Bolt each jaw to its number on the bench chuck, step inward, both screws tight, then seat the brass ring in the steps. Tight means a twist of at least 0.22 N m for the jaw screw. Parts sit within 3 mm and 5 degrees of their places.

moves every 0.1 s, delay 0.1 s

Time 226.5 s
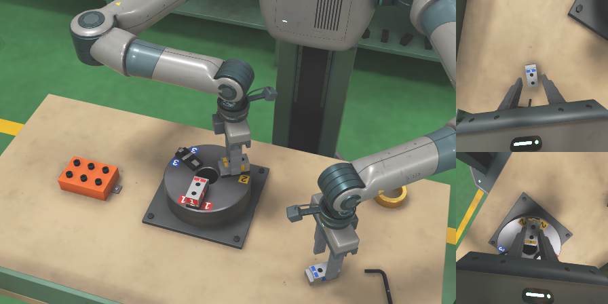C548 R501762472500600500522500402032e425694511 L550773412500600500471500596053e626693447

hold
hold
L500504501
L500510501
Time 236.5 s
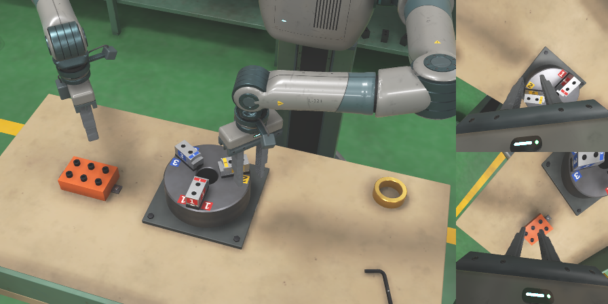C548 R416749488500600500540500408036e393690570 L512753454499600500412499453044e597677448

R507518493500487500500 L568503454500512499500e560507498
R506518493500487500496 L568502454500512500500e558506501
R507519494500487500500 L568503455500512500500e557506504
R507518494500488500500 L567503455500512500500e553507506
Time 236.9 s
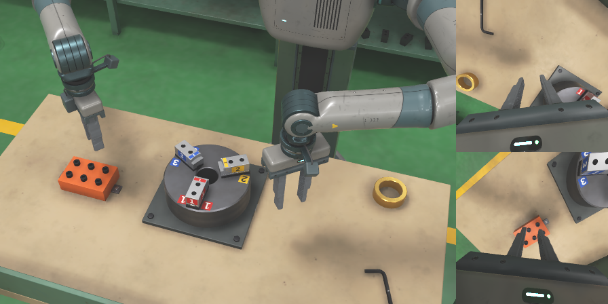C548 R418756486500600500553500415032e393692567 L534754438500600500406500466044e619678447

R506516495499489500500 L567502455500512499500e549506508
R505515496499490500500 L567503455500513499500e545508509
R505513496499491500500 L567503455500513500500e542507510
R505511496500492500497 L566505456499512500500e538509510
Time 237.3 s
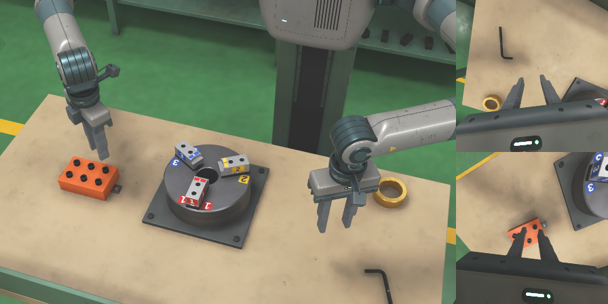C548 R419762484500600500564500423032e394694565 L556756423500600501402500480044e637680450

R505509497500493501500 L563514458499511500500e531510509
R504508497500495501500 L556527463499510499500
R503506498500496500500 L544542471499508499500
R502504498500497500500 L530551480499506499500
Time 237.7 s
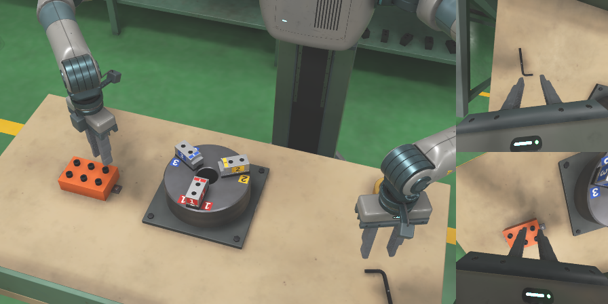C548 R421766482500600500570500429029e394696563 L577760408500600500400500493044e649684453

R501503499500497500500 L517547489
L508536496
L503520499
hold
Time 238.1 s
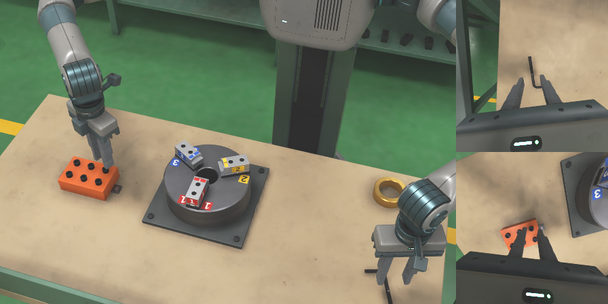C548 R421767481500600500572500431029e395696562 L585775403500600500400500499044e652692454

hold
hold
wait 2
R500500501 L500499502
hold
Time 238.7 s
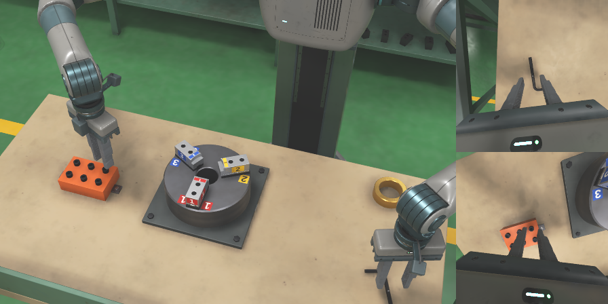C548 R421767481500600500573500431029e395697562 L585778403500600500400500499044e652693454

hold
R500499501 L500499501
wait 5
R500508501
R500516501
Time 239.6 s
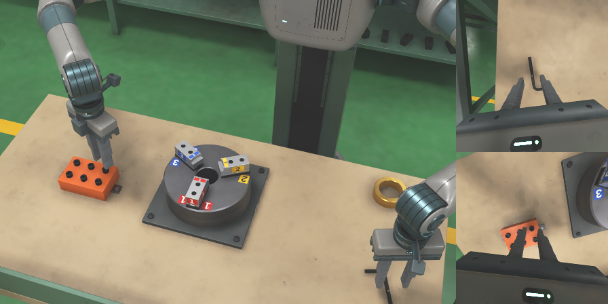C548 R421768481500600500573500431029e395697563 L585778403500600500400500499044e651693454

R500523502
R500522501
R501515501
hold
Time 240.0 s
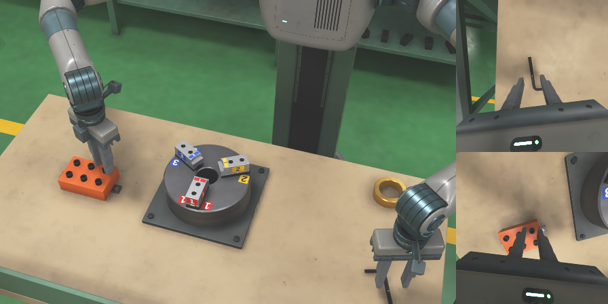C548 R421774482500600500573500431029e395699562 L585778403500600500400500499044e651693454

hold
hold
hold
R500499501500500500471
hold
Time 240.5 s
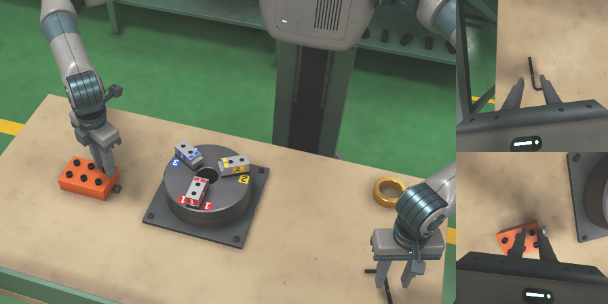C548 R421776482500600500573500431029e395700562 L585778403500600500400500499044e651693454

hold
hold
R501495500
R501488500
R501473500
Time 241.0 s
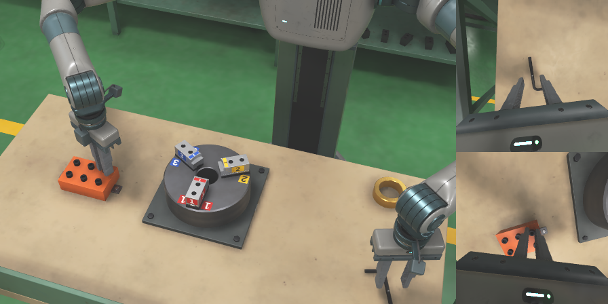C548 R421776482500600501573500431015e395700562 L585778403500600500400500499044e651693454

R502456501
R508443501e500477495
R517437500
R531441498500500500500
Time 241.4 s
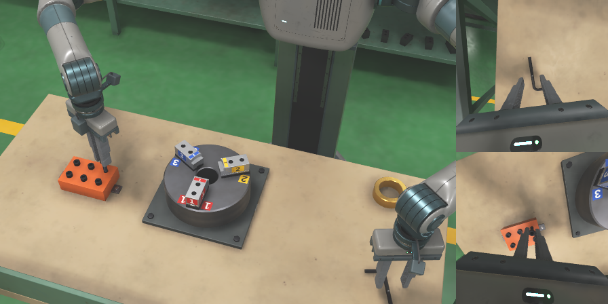C548 R421764481500600500573500431015e394696563 L585778403501600500400501499044e651693454

R547452497
R560467495
R568479495
R573488494
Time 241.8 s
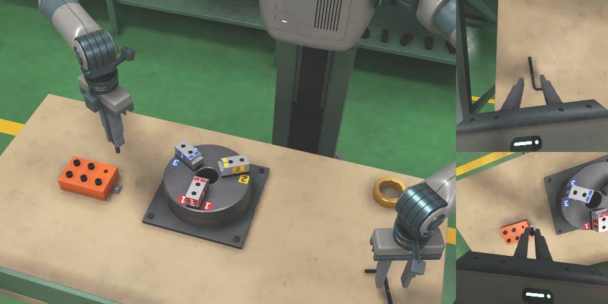C548 R434747480500600500572500431015e396689556 L585778403501600500400501499044e651693454

R575492494e522494451
R576493495e525492450
R576493495
R575494495
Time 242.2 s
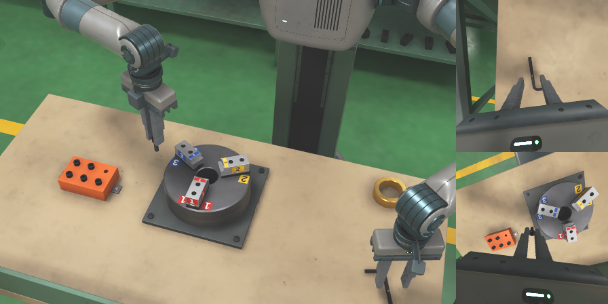C548 R459744478499600500573500431015e403687541 L585778403500600500400500499044e651693454

R575493494
R575493494
R574493495
R567496496
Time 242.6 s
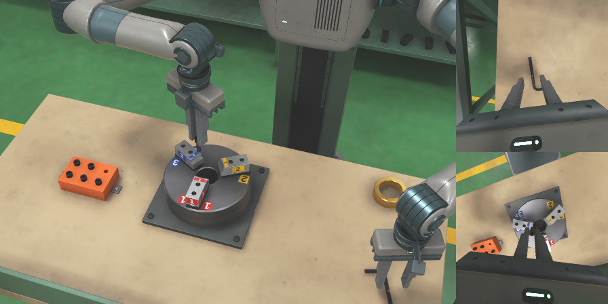C548 R484742475499600500572501431015e414684523 L585778403500600500400500499044e651693454

R555499497e538496463
R539505498
R522511499
R510513500
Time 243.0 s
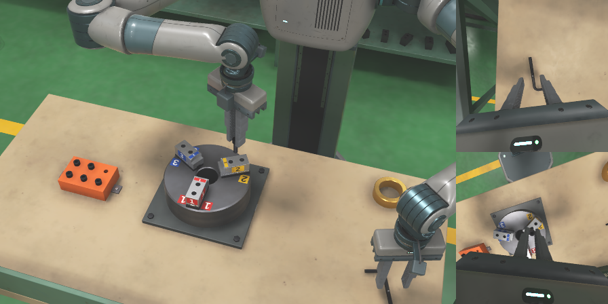C548 R504742474499600500573501431015e427683509 L585778403500600500400500499044e651693454

hold
hold
R500500502
hold
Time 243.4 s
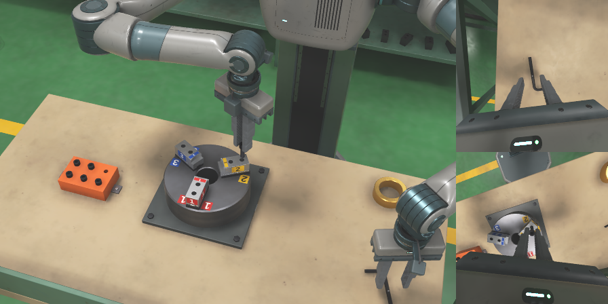C548 R506745473500600500573500431015e429685508 L585778403500600500400500499044e651693454

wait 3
R499499501
R498499501
hold
hold
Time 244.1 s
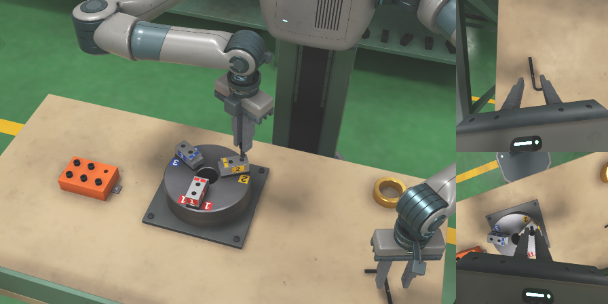C548 R506745473500600500573500431015e429685508 L585778403500600500400500499044e651693454

hold
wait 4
R500505502
R500511502
R500518502
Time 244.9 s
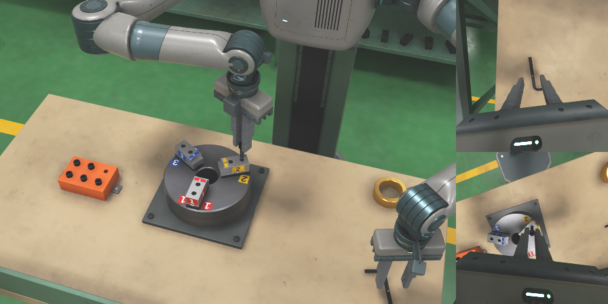C548 R506745473500600500573500431015e429685508 L585778403500600500400500499044e651693454

R500521501
R500521501
R500518501500503500500
R500512502500516500500
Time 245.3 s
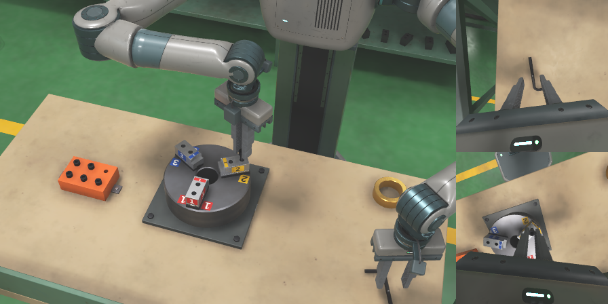C548 R506752473500600500573500431015e429689508 L585778403500600500400500499044e651693454

R500506502499532500500
R500501502500545500500
R500501502500548500500
R500501502500535500500e499499500
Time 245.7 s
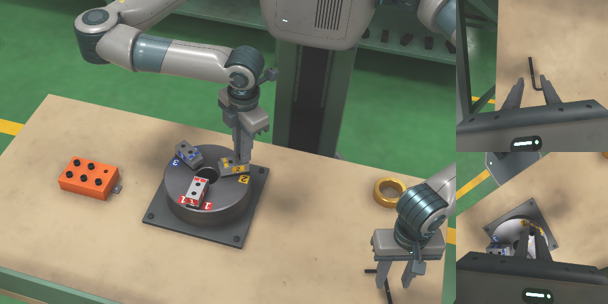C548 R506755473500600500550500414015e429691508 L585778403500600500400500499044e651693454

R500501502500519500500
hold
hold
hold
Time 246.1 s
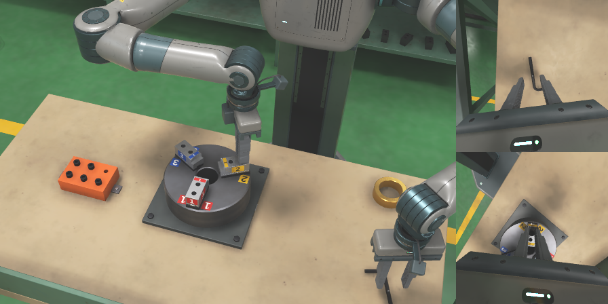C548 R506755473500600500522500402015e429691508 L585778403500600500400500499044e651694454

hold
R500499501
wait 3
R500500501500500500510
R500500502500500500503
R497500499
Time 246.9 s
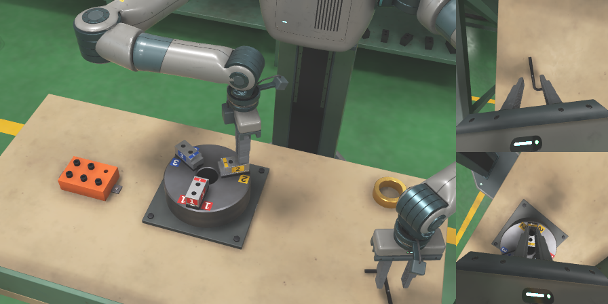C548 R506755473500600500522500402023e429690508 L585778403500600500400500499044e651693454

R492499493
R493499489
R508499493
R519499501
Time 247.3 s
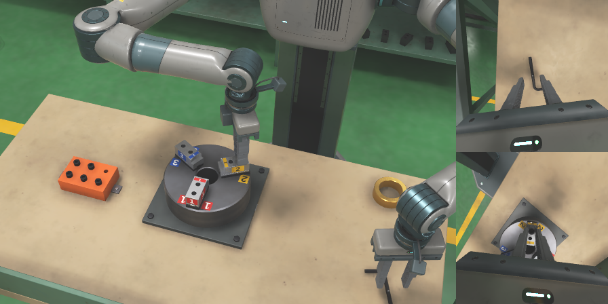C548 R505755472500600501522501402021e428691508 L585778403500600500400500499044e651693454

R519499513
R506499517
R485499513
R473499502
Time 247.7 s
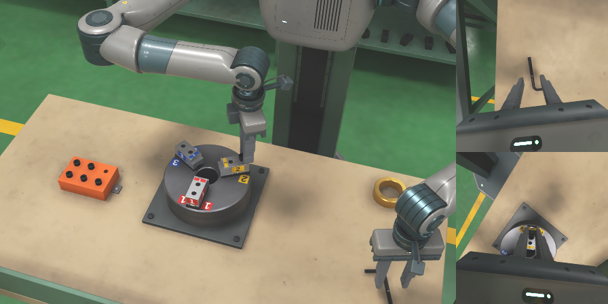C548 R509755474499600500522501402019e431691506 L585778403500600500400500499044e651694454

R477500490 L498497503500500500500
R493500486501501500500
R515500490
R527500501
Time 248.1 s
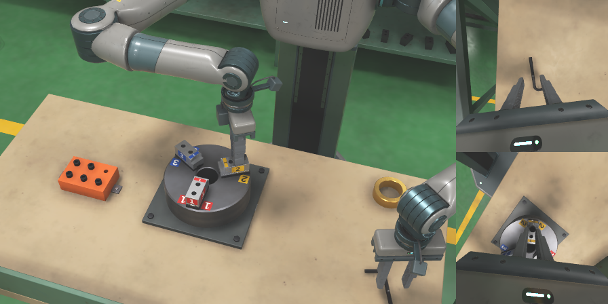C548 R503755472500600500521500402019e427691510 L585778403500600500400500498044e652693454

R522500513
R506500518
R483500513
R472499502
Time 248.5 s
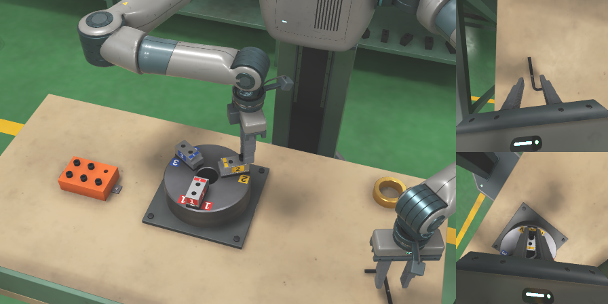C548 R509756474500600500521500402019e431692506 L585778403500600500400500499044e651694454

R476499490
R493500486e506498495
R516500491
R527500501
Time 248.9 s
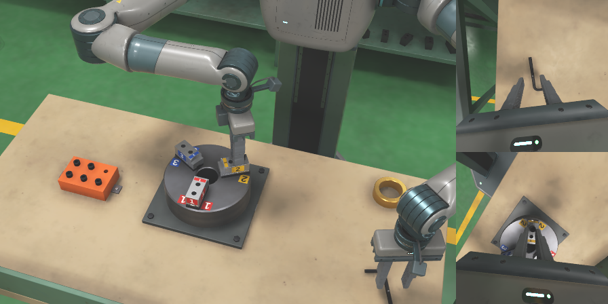C548 R503756472500600500521500402019e427692510 L585778403500600500400500498044e651693454

R522500513
R506500517
R484500513
R473499502
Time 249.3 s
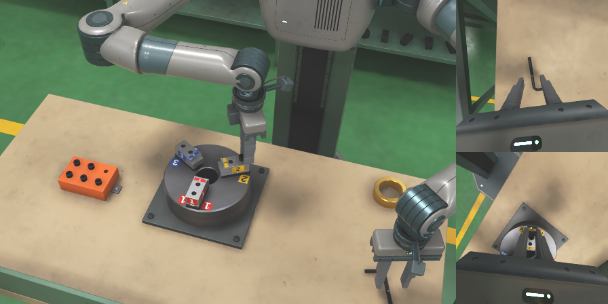C548 R509756474499600500521500402019e431691506 L585778403500600500400500499044e651694454

R476500490
R492500486
R515500491
R527500501
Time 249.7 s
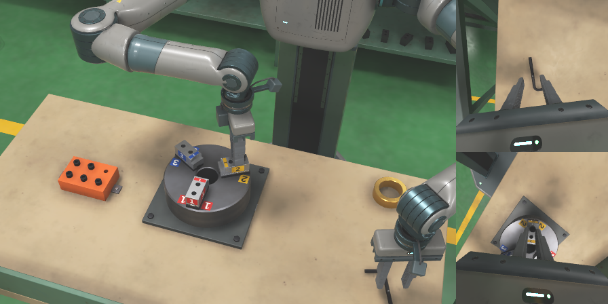C548 R503756472500600500521500402019e427692510 L585778403500600500400500498044e651693454

R522500513
R506500518
R484500513
R473499502
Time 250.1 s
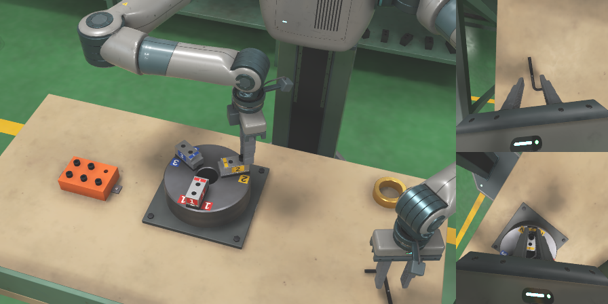C548 R509756474499600500521500402020e430692507 L585778403500600500400500499044e651694454

R476499490
R493499486
R515499491e519498484
R527500501e520497483
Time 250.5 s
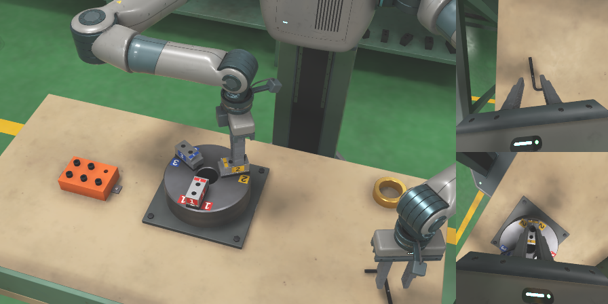C548 R503756472500600500521500402019e427693510 L585778403500600500400500498044e651693454

R522500513
R506499518
R484499513
R473499502
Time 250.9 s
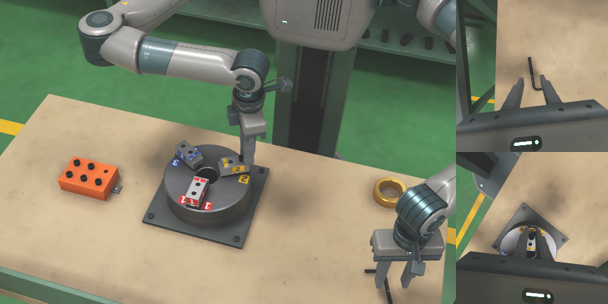C548 R509757474499600500521500402020e430691507 L585778403500600500400500499044e651694454

R476499490
R493499486
R515499491
R527499501
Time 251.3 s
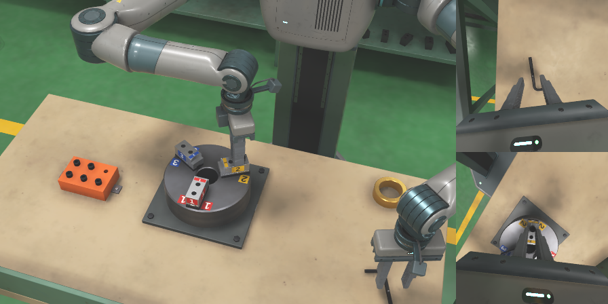C548 R503756472500600500521500402019e427692510 L585778403500600500400500498044e651693454

R524499513
R508499518
R485499513
R473499503
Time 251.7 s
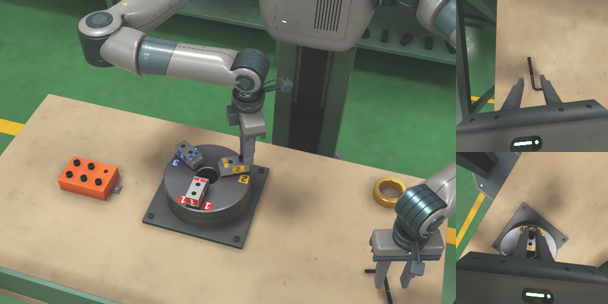C548 R509756474499600500521500402020e431692506 L585778403500600500400500499044e651694454

R476499490
R491499486
R513499490
R526500501
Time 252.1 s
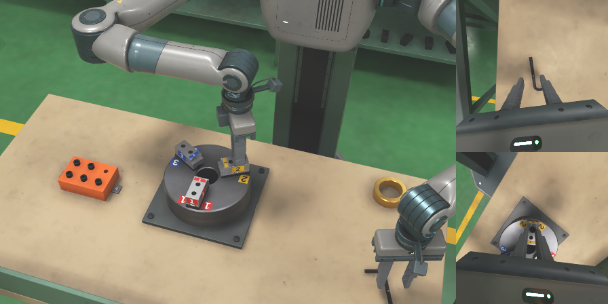C548 R503756472501600500521500402019e426692510 L585778403500600500400500498044e652693454

R523499513
R508499518
R486499513
R473499505e479498518
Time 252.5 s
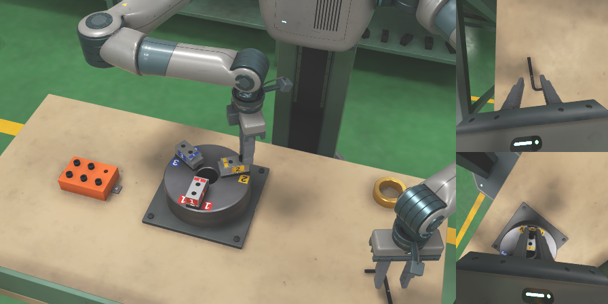C548 R509756474499600500521500402020e431692506 L585778403500600500400500499044e651694454

R475499498
R482500495
R491500497
hold
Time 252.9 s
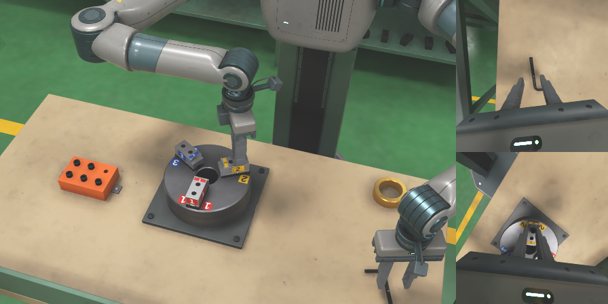C548 R503756473501600499522499402020e426692511 L585778403500600500400500498044e652694454

hold
L501499501
R500499501
hold
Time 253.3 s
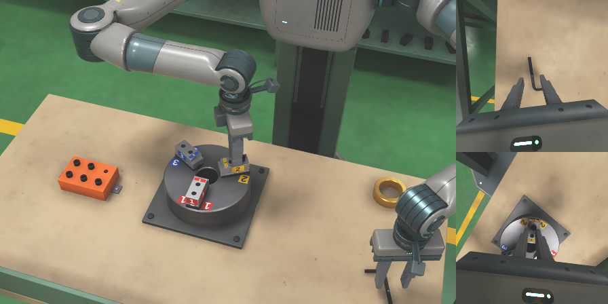C548 R502756473500600500521500402019e426692511 L585778403500600500400500499044e651694454

hold
R500499500
hold
R501499500
hold
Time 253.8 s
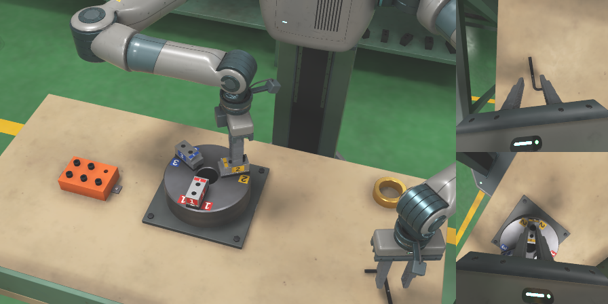C548 R502756473500600500521500402018e426692510 L585778403500600500400500499044e651694454

hold
hold
R499491502
R498483502
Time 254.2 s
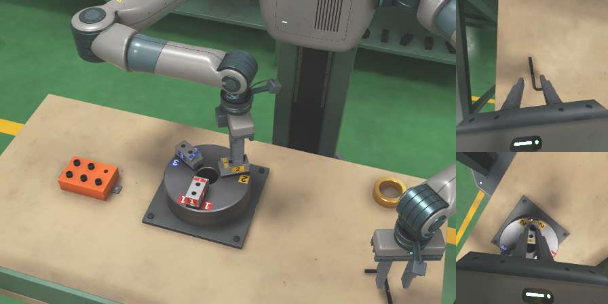C548 R502756472500600500521500402018e426692510 L585778403500600500400500498044e651694454

R492477501500498500500
R483477501500496500503
R465484501500493500500
R448493501500490500500
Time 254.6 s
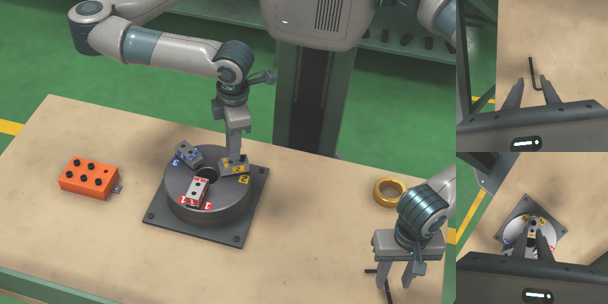C548 R499750472500600500524500403021e425688511 L585778403500600500400500499044e651694454

R435500501500487500500
R427504501500486500500
R424504501500485500500
R423504501500484500503e468504546
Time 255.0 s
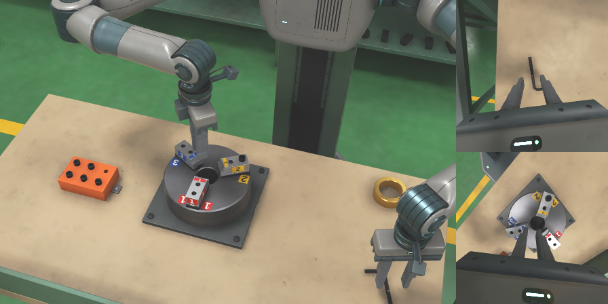C548 R478749472500600500538500407021e414689523 L585778403500600500400500499044e651694454

R422504501500484501500e472502545
R423504501500484501500e476501542
R423505501500484501500
R424505500500484500503
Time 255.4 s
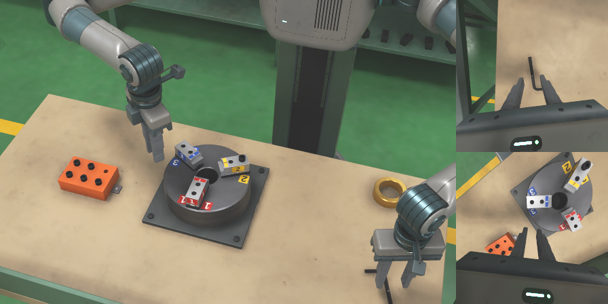C548 R452751472500600500554500416024e403690539 L585778403500600500400500499044e651693454

R425509500499485501500
R430516501499486501500
R441529501499488501500
R455540501500490501500
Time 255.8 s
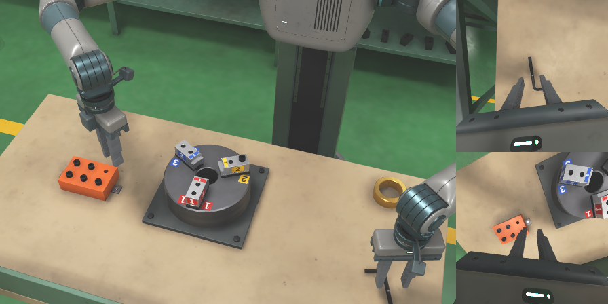C548 R428755472501600500567500426027e398692551 L585778403500600500400500499044e651694454

R472547501
R485546500
R495538500e502513497
R499529501
